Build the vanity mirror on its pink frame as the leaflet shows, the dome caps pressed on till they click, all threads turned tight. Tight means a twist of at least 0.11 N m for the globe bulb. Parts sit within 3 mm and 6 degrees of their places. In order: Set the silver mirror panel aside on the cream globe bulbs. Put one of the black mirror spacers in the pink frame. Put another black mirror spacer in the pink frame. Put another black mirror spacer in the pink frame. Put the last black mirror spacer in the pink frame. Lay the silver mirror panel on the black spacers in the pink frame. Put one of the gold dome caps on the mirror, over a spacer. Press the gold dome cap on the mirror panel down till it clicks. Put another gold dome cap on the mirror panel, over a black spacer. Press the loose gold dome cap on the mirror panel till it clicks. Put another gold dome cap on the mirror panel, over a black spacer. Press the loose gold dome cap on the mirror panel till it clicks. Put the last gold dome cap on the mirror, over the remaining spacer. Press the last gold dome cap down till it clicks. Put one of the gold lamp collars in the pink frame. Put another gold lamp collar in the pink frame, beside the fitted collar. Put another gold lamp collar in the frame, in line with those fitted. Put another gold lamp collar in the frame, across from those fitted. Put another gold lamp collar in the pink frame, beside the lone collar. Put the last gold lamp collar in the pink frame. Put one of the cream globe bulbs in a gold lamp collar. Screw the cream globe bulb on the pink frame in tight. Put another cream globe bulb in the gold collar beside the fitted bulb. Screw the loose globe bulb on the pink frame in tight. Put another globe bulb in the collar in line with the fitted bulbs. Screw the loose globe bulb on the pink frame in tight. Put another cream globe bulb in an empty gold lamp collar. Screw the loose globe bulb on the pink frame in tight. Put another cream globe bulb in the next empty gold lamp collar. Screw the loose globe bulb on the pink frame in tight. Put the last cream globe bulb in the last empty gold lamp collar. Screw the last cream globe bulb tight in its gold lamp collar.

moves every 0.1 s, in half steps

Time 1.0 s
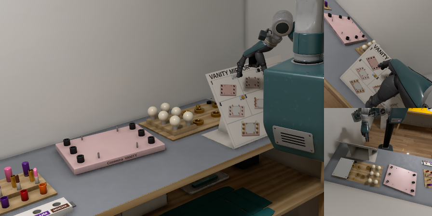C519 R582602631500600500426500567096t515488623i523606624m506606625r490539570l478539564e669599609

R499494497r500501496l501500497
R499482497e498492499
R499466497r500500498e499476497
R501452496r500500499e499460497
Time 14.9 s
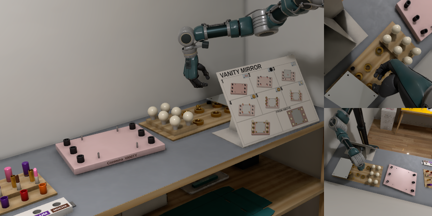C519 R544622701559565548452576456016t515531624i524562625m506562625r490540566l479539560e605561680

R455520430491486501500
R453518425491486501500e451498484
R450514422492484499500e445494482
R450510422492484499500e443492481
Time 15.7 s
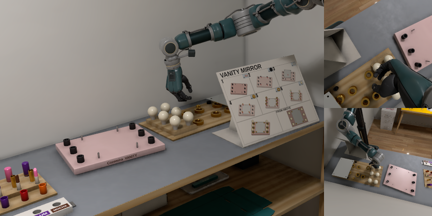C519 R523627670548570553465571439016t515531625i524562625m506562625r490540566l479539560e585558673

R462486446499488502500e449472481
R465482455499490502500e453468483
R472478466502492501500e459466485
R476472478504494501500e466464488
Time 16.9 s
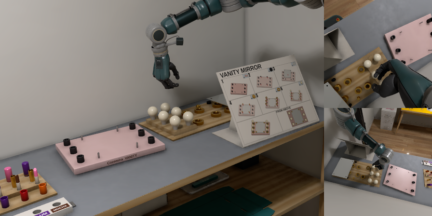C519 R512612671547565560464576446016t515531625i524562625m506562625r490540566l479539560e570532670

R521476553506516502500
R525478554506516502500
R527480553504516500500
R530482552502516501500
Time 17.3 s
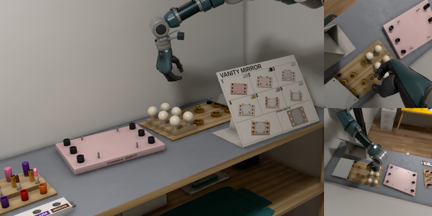C519 R516608681552563557458577452016t515531625i524562625m506562625r490540566l479539560e573524673

R533488549502516501500e517482513
R535490545502516501500e524498517
R533494538500516500500e522508517
R533494538502514501500e520502514
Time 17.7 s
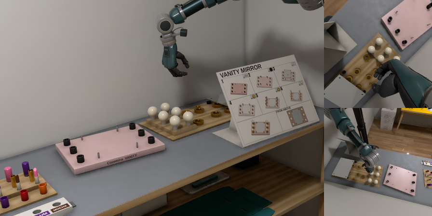C519 R523606691559563551452578459016t515531625i524562625m506562625r490540566l479539560e578521676

R529496532502512501500e514500509
R527500525500512500500e511500506
R523500519500510500500e507502505
R519500513500506500500
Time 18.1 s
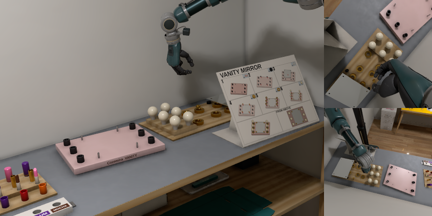C519 R528606696562563546449578463016t515531625i524562625m506562625r490540566l479539560e581520678

R514498509500504500500
R511498506
hold
hold
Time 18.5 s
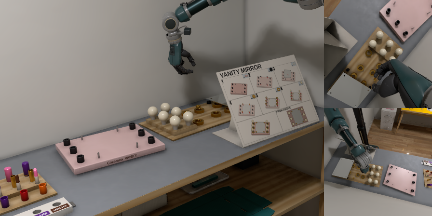C519 R529606697563563545449578463016t515531625i524562625m506562625r490540566l479539560e583520679

hold
hold
hold
R504498495
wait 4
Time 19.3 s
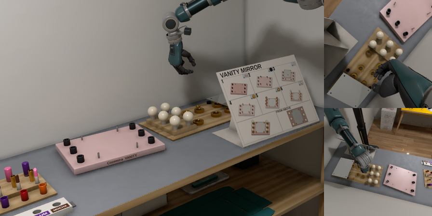C519 R529606697563563545449578463016t515531625i524562625m506562625r490540566l479539560e583519679

R503508499e494516498
R503522497e492530497
R503538497e491542495
R503550499e491550495
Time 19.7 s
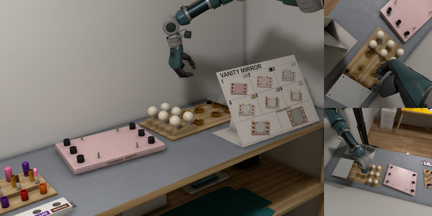C519 R530611697563563545449578463016t515531625i524562625m506562625r490540566l479539560e582524679

R503552499e491556495
R503548499e492556497
R503546499e494554498
R503542499e495548496
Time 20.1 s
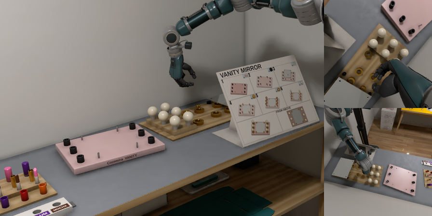C519 R530621697563563545449578463016t515531625i524562625m506562625r490540566l479539560e582534678

R503544497e493550495
R503544497e494552498
R503540499e494550498
R501534498e497544497
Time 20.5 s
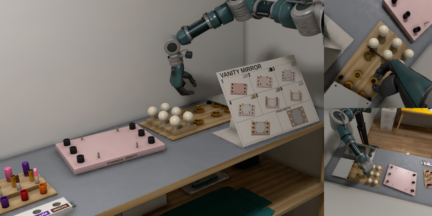C519 R529630697563563545449578463016t515531625i524562625m506562625r490540566l479539560e582543678

R503524499e498540499
hold
hold
hold
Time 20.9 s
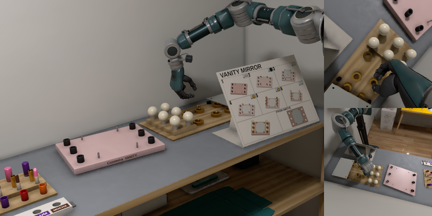C519 R529633697563563545449578463016t515531625i524562625m506562625r490540566l479539560e583547679

hold
hold
R513500505
R527500514
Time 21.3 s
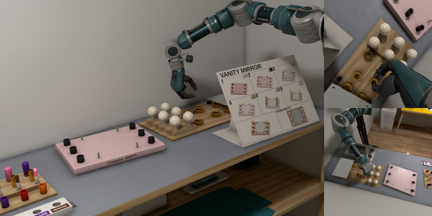C519 R531634698563563545449578463016t515531625i524562625m506562625r490540566l479539560e583547679

R545498527
R558498539
R573500550
R584504556500502500500
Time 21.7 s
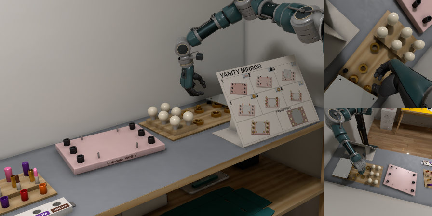C519 R543634706563563545449578463016t515531625i524562625m506562625r490540566l479539560e590542682

R586522557
R579544552
R557560536
R533564521
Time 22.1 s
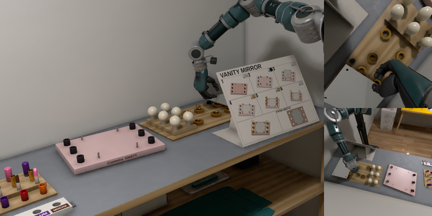C519 R557643716564563544449578464016t515531625i524562625m506562625r490540566l479539560e595539683

R512556507
R506544500
R503522499
R501508496
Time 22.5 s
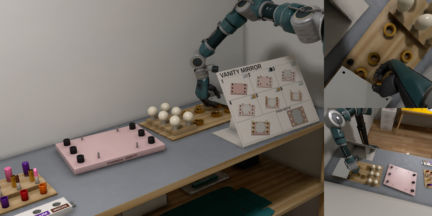C519 R558651717564563545449578464016t515531625i524562625m506562625r490540566l479539560e591543682

hold
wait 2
R506508500
R513518505
R520526509
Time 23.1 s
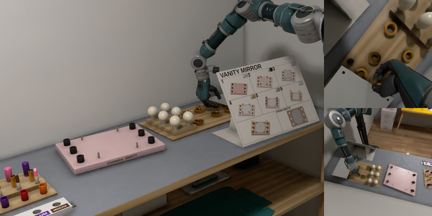C519 R559652717564563545449578464016t515531625i524562625m506562625r490540566l479539560e591544682

R523526513
R530522517
R535512521
R535504519
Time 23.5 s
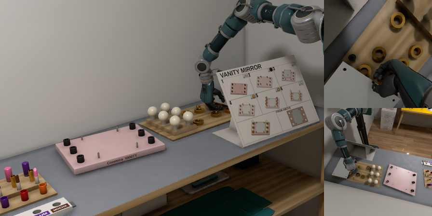C519 R565657721564563545449578464016t515531625i524562625m506562625r490540566l479539560e590546682

R532498516
R526498512
R518498509
R509498503
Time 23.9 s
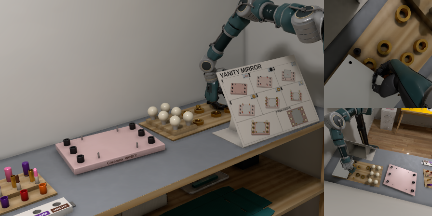C519 R569657724564563544449578464016t515531625i524562625m506562625r490540566l479539560e592545683

hold
Rm501501501
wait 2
R500496496505500493500m500501500
R498494495509500486500
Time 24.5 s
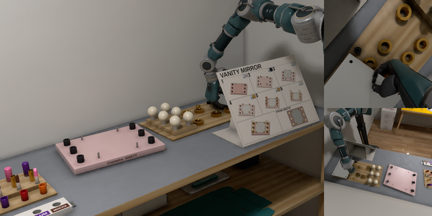C519 R570657725564563545449578464016t515531625i524562625m507562626r490540566l479539560e592545683

R496492492516500478500
R496490492520500473500
R495488492521500472500
R495486492522500470500i500500501
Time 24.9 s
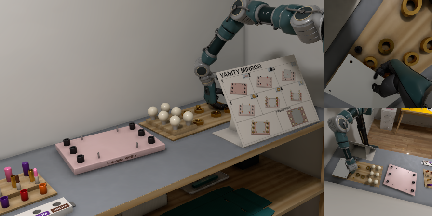C519 R569655725573544552464590475017t515531625i524563625m507563626r490540566l479539560e585548680

R495488492523502468500
R495490492523500468500m500499500
R496490492522500470500
R496490492519500471500i500499499
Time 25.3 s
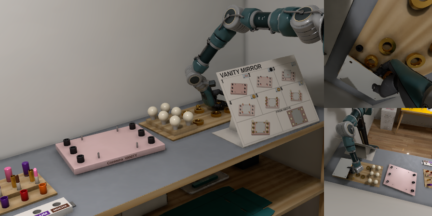C519 R568652724580522556482598488018t515531625i524563626m507563626r490540566l479539560e576555675

R498492493519500473500
R500492496515500478500
R501494496509500486500
R501496496504500495500
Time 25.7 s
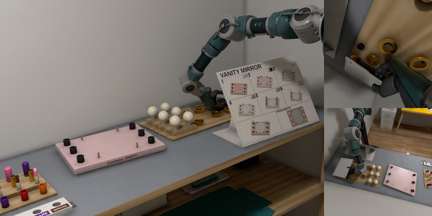C519 R567650724582500557500600500017t515531625i524563625m507563626r490540566l479539560e571562670

hold
hold
Rt500505500i500495500m500494500
hold
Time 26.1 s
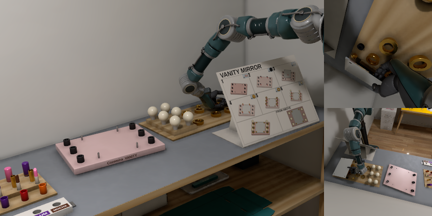C519 R567650724582500557500600500013t515533625i524561626m507561626r490540566l479539560e571563670

Rt500505500i500495500m500499499
Rt500505500i500494500
Rt500505500i500494500
Rt500505499i500500499
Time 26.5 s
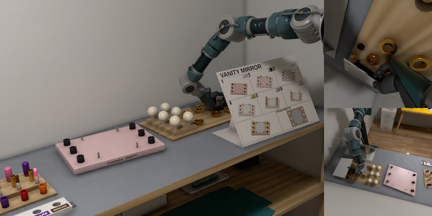C519 R567650724582500557500600500005t515538625i524556626m507561625r490540566l479539560e571563670

Rt500505499
Rt501514495i498490497m499493498r500500499l500500499
Rt503527487i496481494m499486494r500500497l501500497
Rt505535478i494475489m499482490
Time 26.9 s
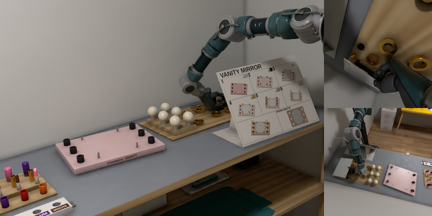C519 R567650724582500557500600500000t515543624i525556626m506557624r490540565l479539558e571563670

R503492499503500497500t505535478m499486492r500500497
R503484499508500490500t506536478m497485492r500500497l501500497
R503470497510500484500i494479490
R503452497513500481500r500500497
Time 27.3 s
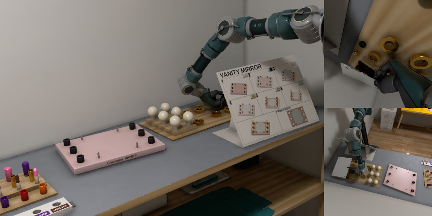C519 R567646724582491557507600505000t513543623i524554626m504557623r490540561l479539555e570564669

R505430498513500483500r500500497l500500498
R505408498509500488500
R504392500
R504380500i494479489r500501498l500501499
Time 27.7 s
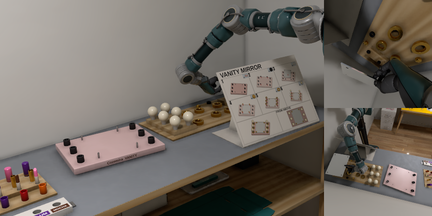C519 R567627724580484557513599510000t514543623i524554626m504557624r491540559l479539553e576555675

R505382498e559456537
R505392498e552468528
R503410497m501485493r499501499l500501499e534478517
R501426498e520486509
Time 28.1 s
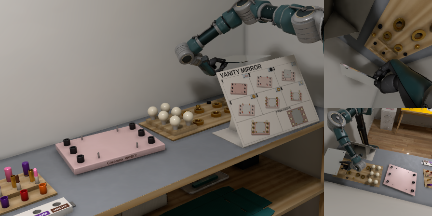C519 R567607724580484557512599510000t514543623i524553626m505557624r490541557l479541552e589546682

R501450498501500496500e511494504
R501476498i494479490r500502499l500501499
hold
R501500496
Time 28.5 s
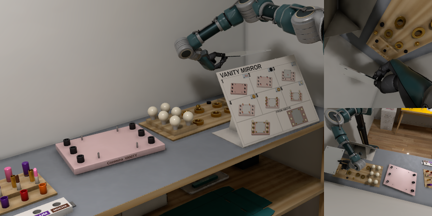C519 R567602724580483557513599510000t514543623i524553626m506557624r490543556l478542551e592544683

hold
hold
Rt508537478i494478489m499485492 B503500500
B508500500
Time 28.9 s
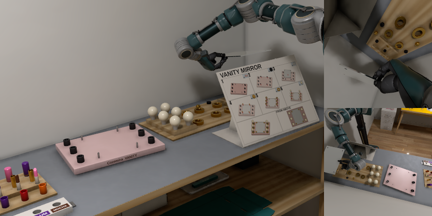C519 R567602724580483557514599510000t514543623i524553626m507557624r490543556l478542551e591544683

B514501500
B520501500
B526502501
B532502501
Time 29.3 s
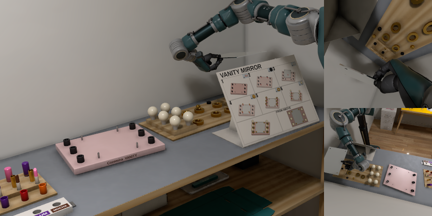C519 R560602718580483557514599510000t514543623i523554626m507557624r490543556l478542551e586544678

B537503501
B542503500
B547503500
B551503500
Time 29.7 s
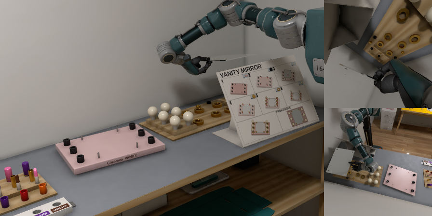C519 R546602707580483557514599510000t514543623i523554626m507557624r490543556l478542551e573544667

B555503501
B558504501
B561504501
B563504500
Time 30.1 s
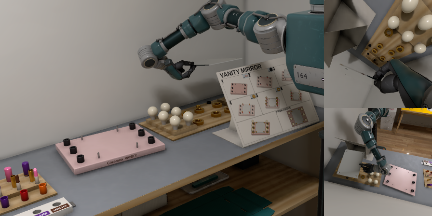C519 R527602692580483558514599510000t514543623i523554626m507557624r490543556l478542551e554544653

Rt509537477i495477488 B566504500
B568504500
B569505501
B569505501
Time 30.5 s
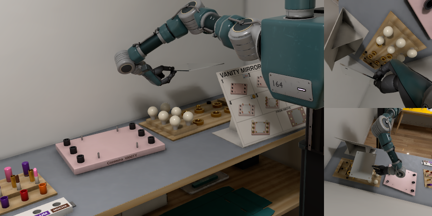C519 R505602674580483558514599510000t514543623i523554626m507556624r490543556l478542551e533544636

B569505501
B568504501
B567504501
B566504501
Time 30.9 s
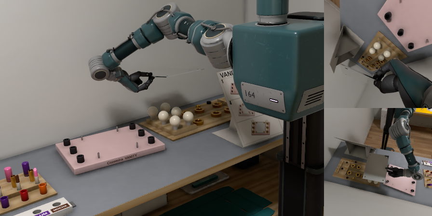C519 R483602656580483558514599510000t514543623i523554626m507556624r490543556l478542551e511544618

B564504500
B561504500
B558504500
B555504501
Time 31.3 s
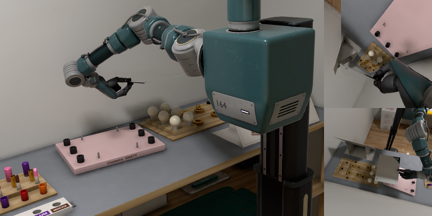C519 R466602642580483558514599510000t514543623i523554626m507556624r490543556l478542551e491544602

B551503501
B546503501
B542502500
B537502500
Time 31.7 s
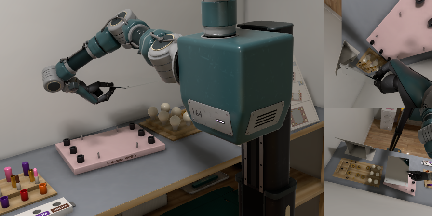C519 R449602629580483558514599510000t514543623i523554626m507556624r490543556l478542551e476544589

B532502500
B526502500
B520501500
B514501500
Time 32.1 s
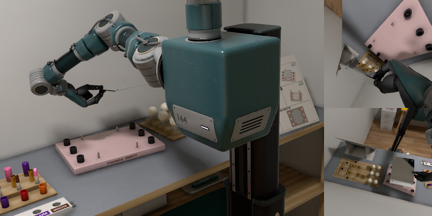C519 R441602622580483558514599510000t514543623i523554626m507556624r490543556l478542551e467544582

B508501500
hold
hold
hold
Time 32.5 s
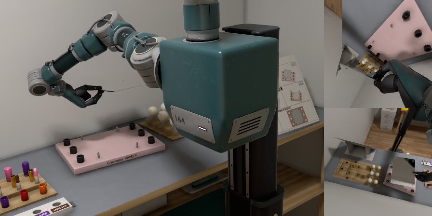C519 R441602622580483558514599510000t514543623i523554626m507556624r490543556l478542551e466544581

Rt509537478m498486494
hold
hold
R501500496
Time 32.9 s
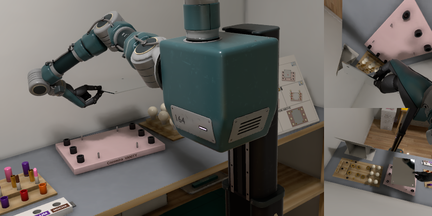C519 R441602622580483558514599510000t514542623i523554626m504556624r490543556l478542551e466544581

R503508499m501488494e493516497
R503524499e494532498
R501538498e493544497
R501548498e487546495
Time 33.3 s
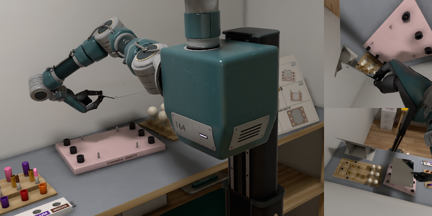C519 R441608622580483558514599510000t515543624i523554626m506556624r490543556l478542551e466549581

R501546496e489542494
R503544497e491546496
R503538497e494546498
R501538498e493546497
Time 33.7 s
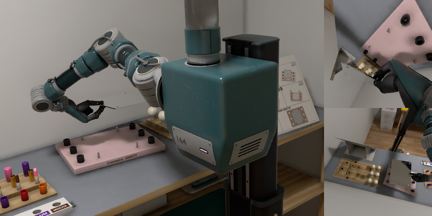C519 R441618622580483558514599510000t515543624i523554626m506556624r490543556l478542551e465557581

R501534498e493544497
R501538498t509537478i495476487e493546497
R503540497e493546497
R503542497e494548498
